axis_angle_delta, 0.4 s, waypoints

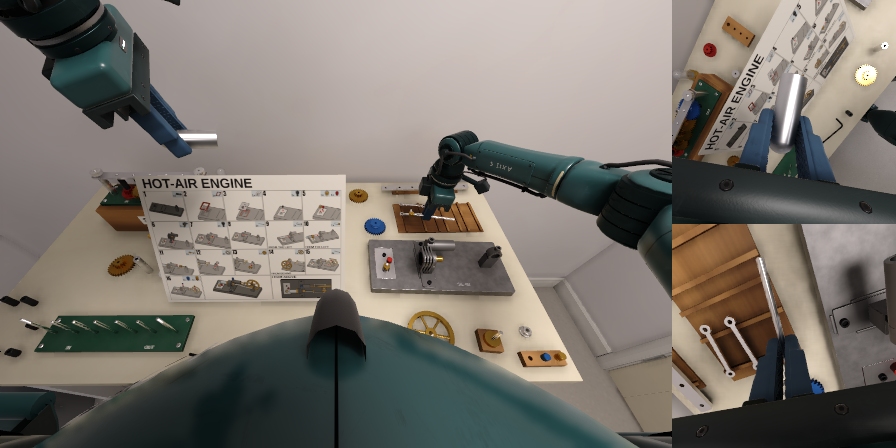R 574 -247 77, 1 4 -100, -99 15 0, 4. L 402 203 411, 24 -14 -96, -92 -34 -19, 22. Base. Head 0 50. Camera 107 0 594, 64 0 -77, 0 -100 0

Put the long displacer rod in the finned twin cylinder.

right position: -5.3 -1.3 6.2; rotation: 0.00 0.05 -1.00 31.9; gripper: 0.0
left position: 0.8 -11.2 -1.7; rotation: -0.39 -0.46 -0.80 10.0; gripper: 0.0
base: 0.0 0.0 0.0
